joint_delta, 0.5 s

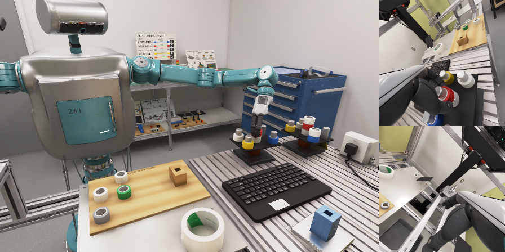R joints 125 47 -77 109 82 -96 60, 518 -203 339, 0 0 -100, 100 0 0, 96, tips 15 -12 123, 21 106 124, 4 106 125. L joints 59 74 -30 57 105 -86 -69, 482 582 117, 0 0 -100, -70 71 0, 34, tips 14 -21 124, 24 -70 125, 6 -70 125. Torso joints 224. Camera 1064 21 453, -84 39 -38, 43 90 0

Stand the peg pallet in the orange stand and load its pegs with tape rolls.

L497500500500501502499512t500507500i500491500m500491500
